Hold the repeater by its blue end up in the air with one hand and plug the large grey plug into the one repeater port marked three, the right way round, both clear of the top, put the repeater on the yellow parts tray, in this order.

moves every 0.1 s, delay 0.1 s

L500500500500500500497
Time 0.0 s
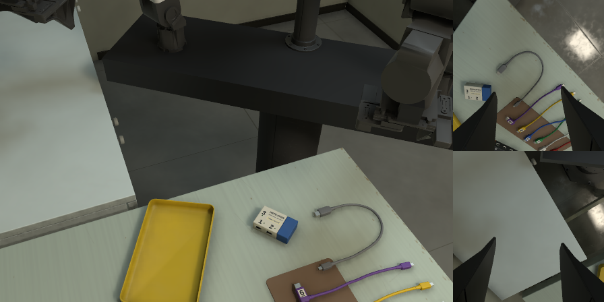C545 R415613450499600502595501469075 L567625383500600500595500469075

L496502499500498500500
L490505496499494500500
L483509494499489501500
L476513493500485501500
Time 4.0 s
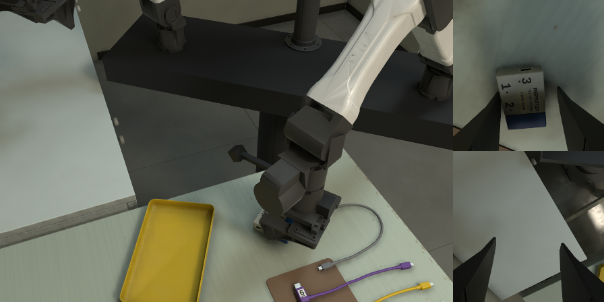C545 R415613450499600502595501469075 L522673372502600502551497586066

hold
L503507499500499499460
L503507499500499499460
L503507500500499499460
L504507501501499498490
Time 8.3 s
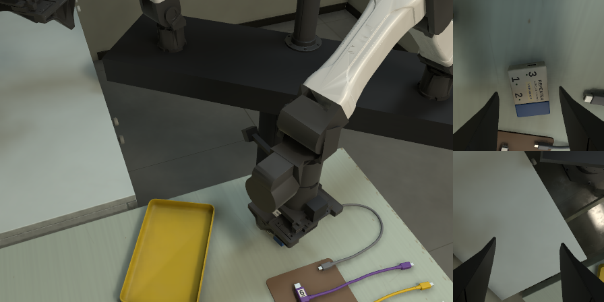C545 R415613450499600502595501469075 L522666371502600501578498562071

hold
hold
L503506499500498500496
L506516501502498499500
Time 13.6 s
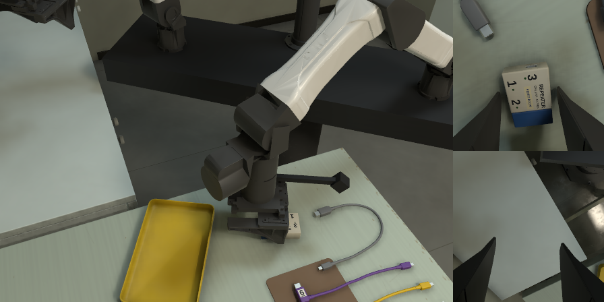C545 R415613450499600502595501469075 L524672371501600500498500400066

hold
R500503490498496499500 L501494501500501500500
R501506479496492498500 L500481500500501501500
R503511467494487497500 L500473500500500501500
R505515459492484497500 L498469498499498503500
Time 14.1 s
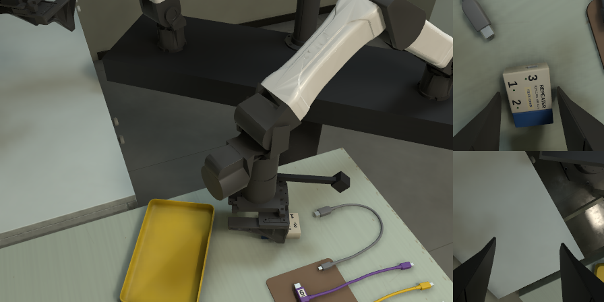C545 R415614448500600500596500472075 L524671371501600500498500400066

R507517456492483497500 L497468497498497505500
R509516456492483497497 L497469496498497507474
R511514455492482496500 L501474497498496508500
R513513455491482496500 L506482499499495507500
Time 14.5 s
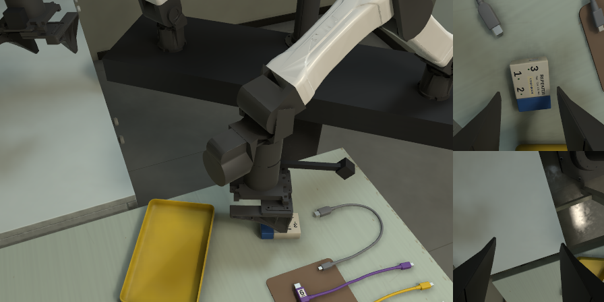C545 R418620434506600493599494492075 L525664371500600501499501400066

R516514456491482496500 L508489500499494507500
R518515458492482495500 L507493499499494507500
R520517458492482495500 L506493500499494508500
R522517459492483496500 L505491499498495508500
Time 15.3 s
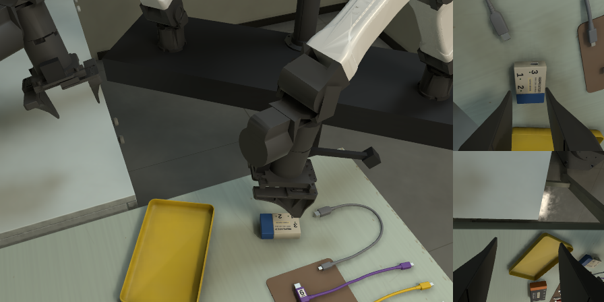C545 R435631403525595480590485541072 L530658371483598496512498401040

R533515466492483495500 L508494501498495508500
R535517467492482494500 L508494502498495508500
R537516468492482494500 L508494502498495509500
R540514468491482494500 L508494502498495509500
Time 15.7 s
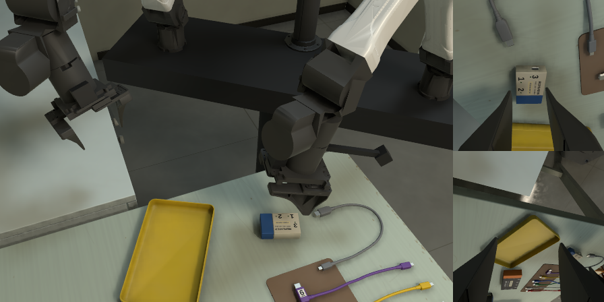C545 R447637391536591479577484562072 L533657372475597494518498402040

R542514470491483494500 L509494504498495509500
R543515472492483494500 L509494504498495509500
R543516474492482494500 L509495505499495508500
R544516477492482493500 L509496505499496508500
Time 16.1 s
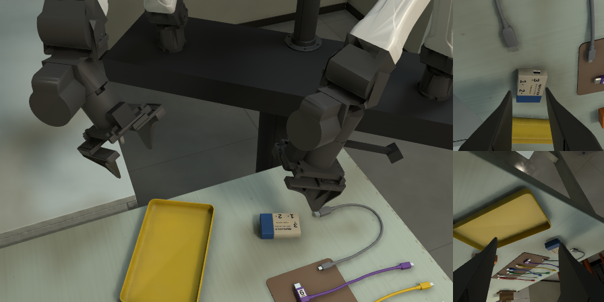C545 R463642381548585479560485579072 L537657373466594490524498403040

R546516480492483493500 L510498505498496509500
R547517483493483493500 L511499506498495509500
R549518484493483493500 L511500507498495508500
R550518486492483493500 L511501507498496508500
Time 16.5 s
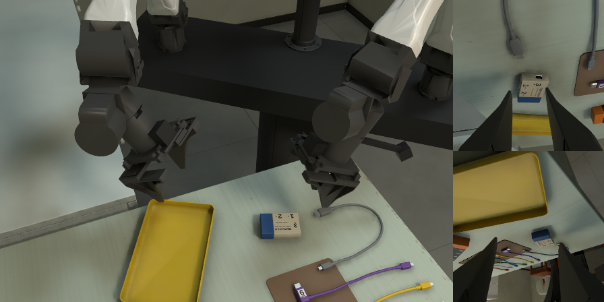C545 R480648375559579484540489591072 L541657376459590487529499404040

R552516489492483492500 L512503508498496509500
R553514492493483492500 L512504508498496509500
R548514494494485493500 L510504508498496508500
R541513497494487494500 L507504507499497507500
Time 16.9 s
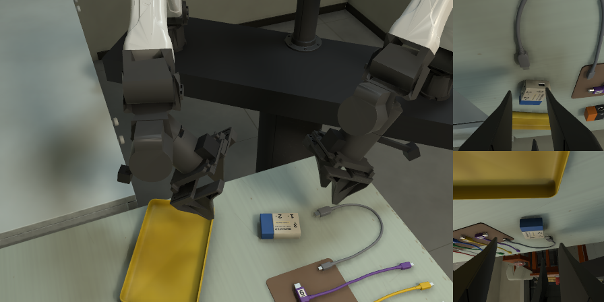C545 R499653371569572491518495598072 L546659379451586483534500406040

R532511498495490495500 L506502505499498506500
R524509498496492496500 L505500503499498504500
R515507498
hold
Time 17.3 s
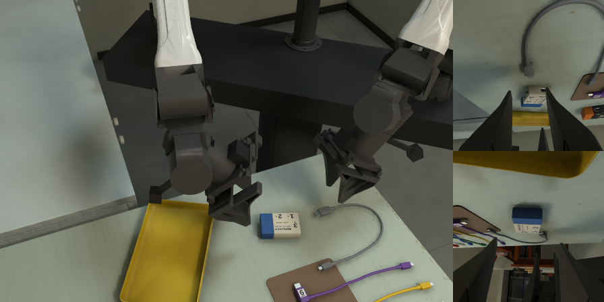C545 R511656371574567497504500600072 L549661381447583480536501407040

hold
hold
R507512500500499498494 L500507501500499501493
R511522503501498498500 L500516502501499500500
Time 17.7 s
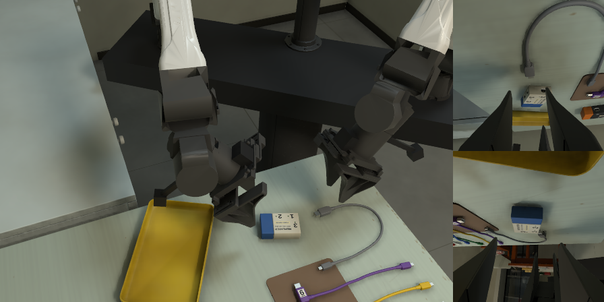C545 R512657371574567498503500600072 L549662381447583480536501407040

R515531504501498498500 L498524500
R517534505501497498500 L496526499501498500500
R515530505 L497524499
R511523505501498498500 L498519500
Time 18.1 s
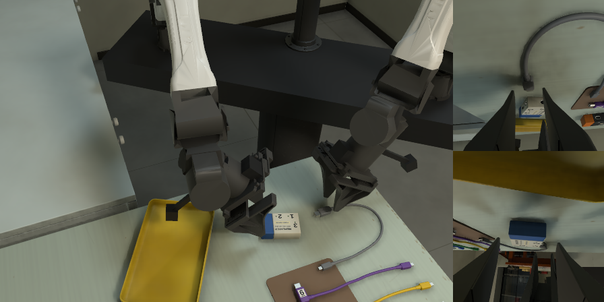C545 R518666371576565499500501600066 L547669380447582479537501407033

R507517504 L498514501
R505515504 L498510502
hold
R503510505502499499500 L499505500
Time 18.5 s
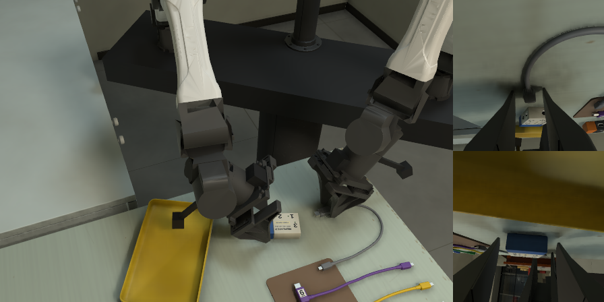C545 R520669371576565499499502600066 L547672380447582480538502407033

hold
hold
L493502497499500501500
L487500494499501502500
L487500494499501503500
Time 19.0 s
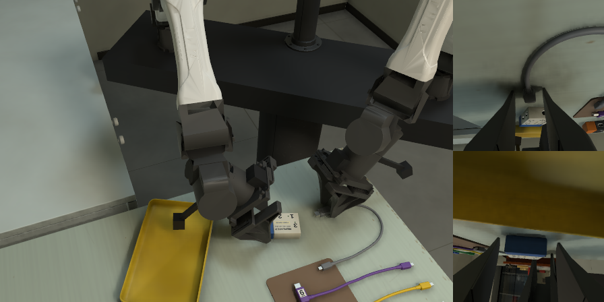C545 R520670371577564500499502600066 L546672380447582480537502407033

L487500493
hold
hold
R502508504502499500460 L487500494498501503468
R502508504502499500460
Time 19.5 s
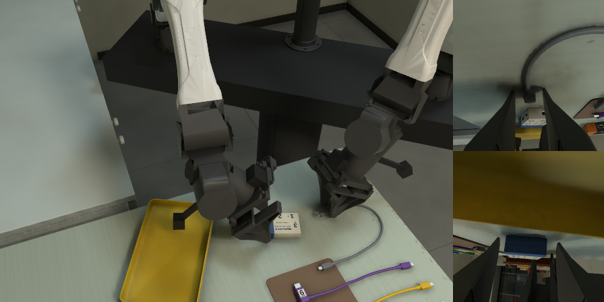C545 R520670371577564500499502600066 L546672380447583481538502407033

R502507504502500500460
R502506503501500500490 L491502496499501503500
R502506504501499500490
R502506504501499500490
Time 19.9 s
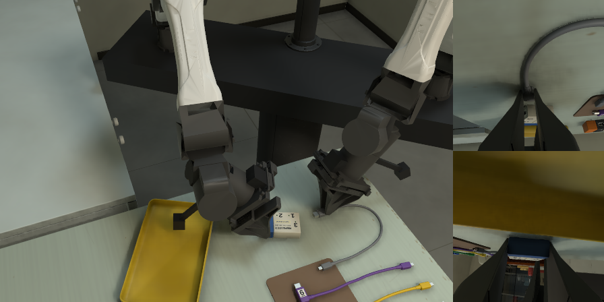C545 R520670371577564500499502600045 L545672379447582480537502407013

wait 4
R503491500499500499500 L497488499500501502500
R503477497498500499500 L500473500500502501500
R501468500498500500500 L497457499498504500500
R499463504499501500500 L492449493496507501500
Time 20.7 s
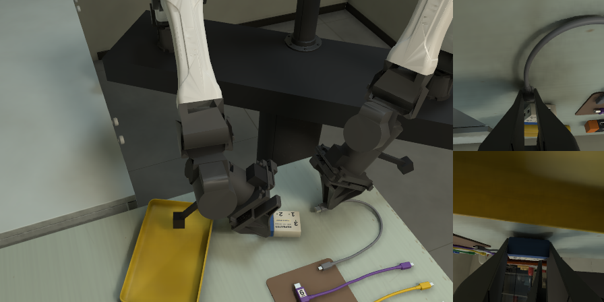C545 R519668371577564500499501600045 L547668381448583482536503407013

R498457500495503499500 L489453488494512501500
R496455497493504499500 L489462489494516500500
R494459499492506500500 L490470490494518500500
R492465502492507500500 L490472491493518500500
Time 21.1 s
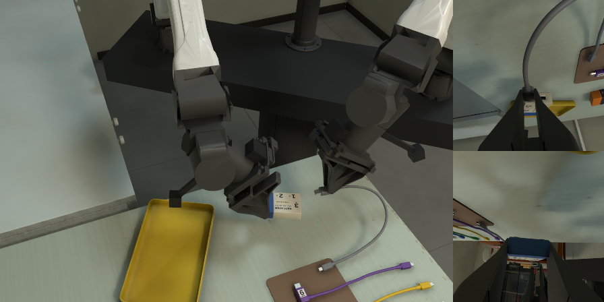C545 R518655372576565495503505600045 L544654377446583486521497402013

R490471506492509500500 L489471490493517501500
R489473506491509499500 L489470490493517501500
R489473507490509499500 L489469490493518502500
R490472507490509499500 L492472491493517502500
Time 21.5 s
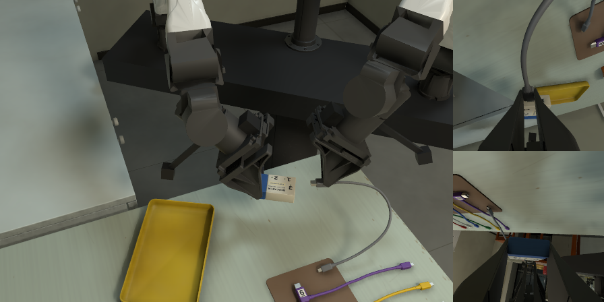C545 R514647376575564482513513598045 L541646375445583492498490401013

R492474507491509499500 L493477493494515501500
R494478506492508498500 L494483495496513501500
R495483504493506498500 L494485495497511501500
R496486503494504499500 L495488496498508501500
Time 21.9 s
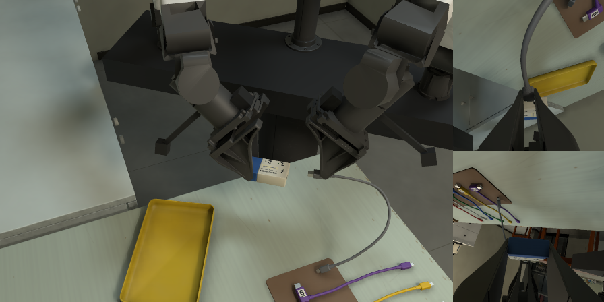C545 R512641380573561469524520595045 L539639373444583498479483404013

hold
L499498498500502500500
hold
hold
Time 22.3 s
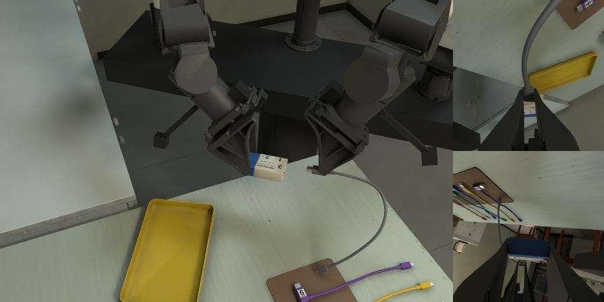C545 R511640381572561466526522594045 L538637373444583499474481405013

hold
hold
hold
hold
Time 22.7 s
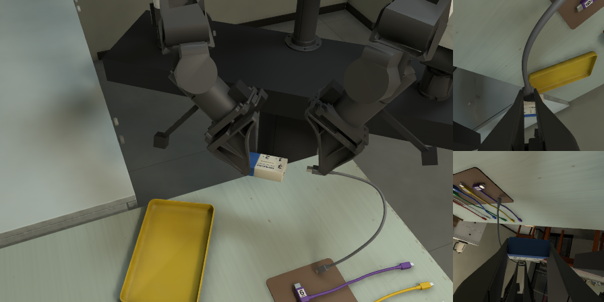C545 R511640381572561466526522594045 L538637373444583499474481405013

hold
hold
L492502498500501501500
L485505498
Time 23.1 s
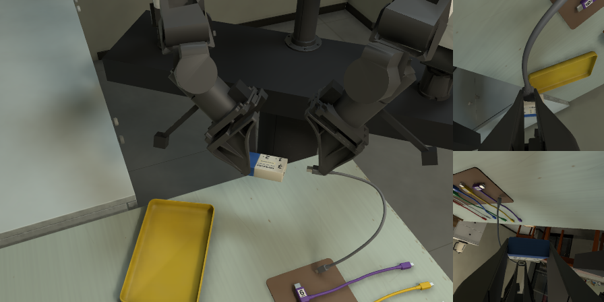C545 R511640381572561466526522594045 L538637373444583499474481405013

L482507497500502500500
L480506498
L481503499
L484501499
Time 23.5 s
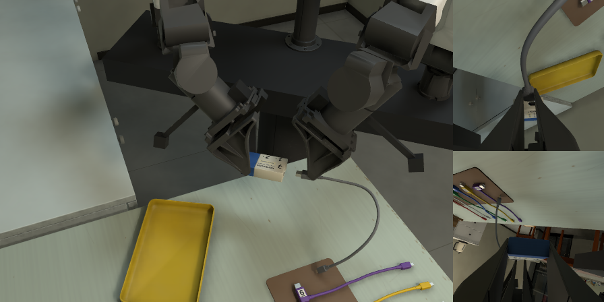C545 R511640381572561466526522594045 L533640373444583501472483406013

L486501498
L487501496
hold
L493499496
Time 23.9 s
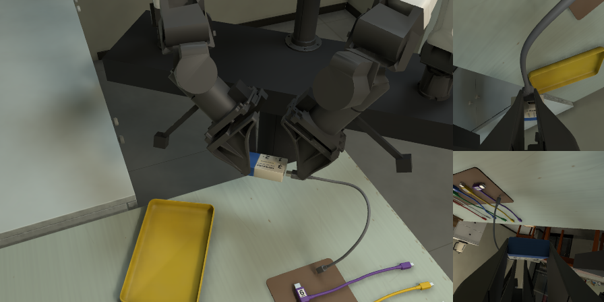C545 R511640381572561466526522594045 L530640374444583502472483406013

hold
hold
hold
hold
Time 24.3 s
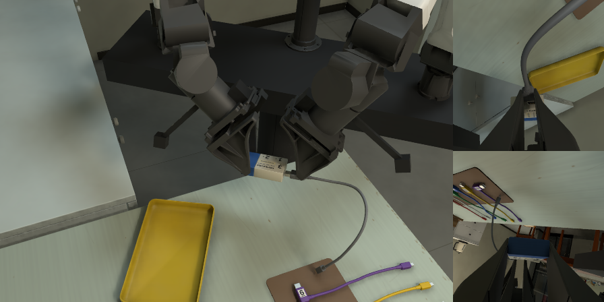C545 R511640381572561466526522594045 L529640374444583502472483406013

hold
hold
hold
hold
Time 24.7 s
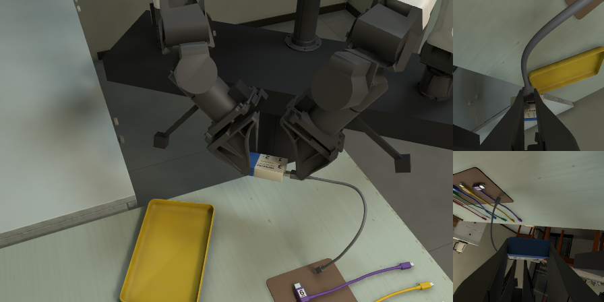C545 R511640381572561466526522594045 L529640374444583502472483406013

hold
hold
L493498498499501502500
L492497500500501503500
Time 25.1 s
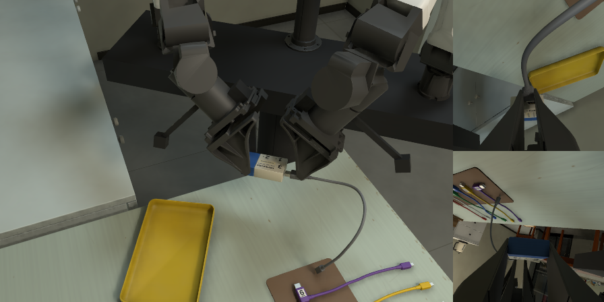C545 R511640381572561466526522594045 L529640374444583502472483406013

hold
L494497499
L494497499
hold
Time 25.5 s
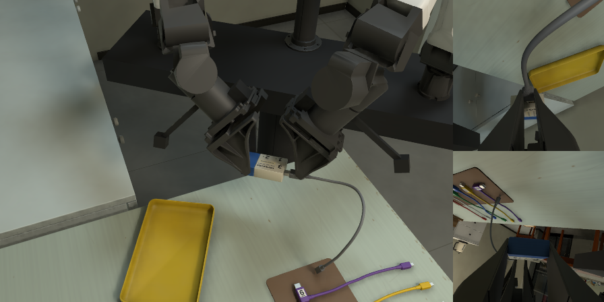C545 R511640381572561466526522594045 L529640374443582502472483406013

L494497499499501502500
R500493496 L494497498498502502500
R500494496497501500500 L495497497497502502500
hold
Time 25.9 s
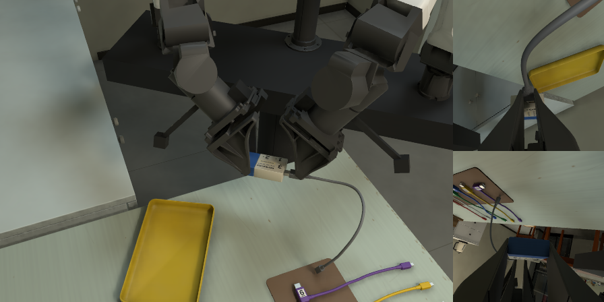C545 R511640381572561466526522594045 L529640374443582502471483406013

hold
hold
R501494497497499500500 L497498496498500501500
R501495496496498500500 L498498495497500501500
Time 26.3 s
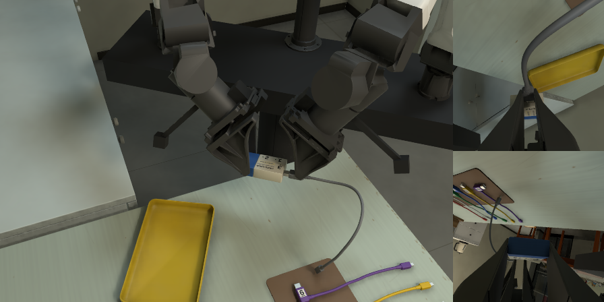C545 R511640381572561466526522594045 L529640374443582502471482406013

R501495496 L497498495497500500500
hold
hold
hold
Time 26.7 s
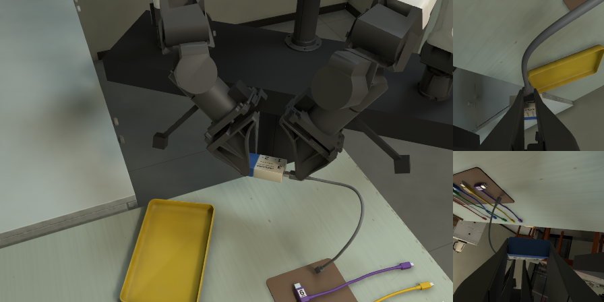C545 R511640381571561466524523594045 L529640373444583501471482406013

R505493497497498498500 L494497499499501502500
R508491496496497497500 L491495502500502504500
R512488495495496496500 L485493504500503506500
R517483495493494494500 L479490506499505508500
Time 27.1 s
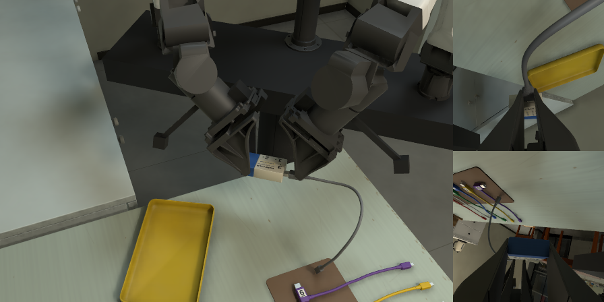C545 R511640381572561467524523594045 L529640374443582502471482406013

R526475496491491491500 L467485509499508513500
R535468497488487488500 L456479513499511518500
R544461497486483485500 L443473519499515523500
R554453499483479482500 L430466525499518528500
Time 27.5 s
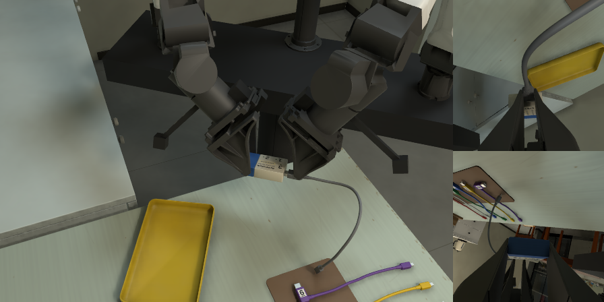C545 R512639380573560466524524594045 L527639374442581502471481406013

R563444501481476479500 L420458532500522533500
R571437503478472477500 L412452538500526537500
R572436504478472476500 L411450540
R572436504 L411450539499526537500
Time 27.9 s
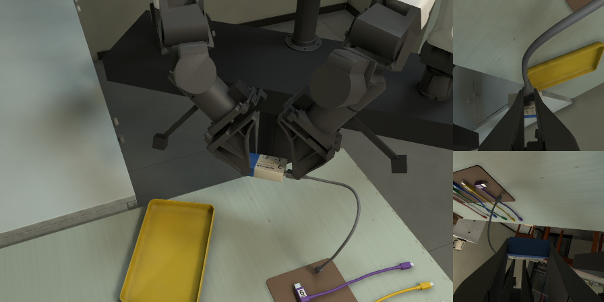C545 R512639380573559466523525594045 L526639374441581502471481406013

hold
hold
L415451537501526538500
hold
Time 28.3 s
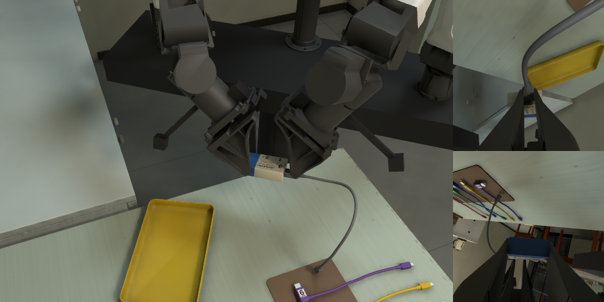C545 R513639380573559467523524594045 L526639375441581501471480406013

R567439503479473478500 L419453535501525536500
R558448501482477481500 L429461529500521530500
R548457499485482484500 L441469523500517525500
R538466498488486487500 L452477517500513520500
R527475497491490491500 L465484512500509514500
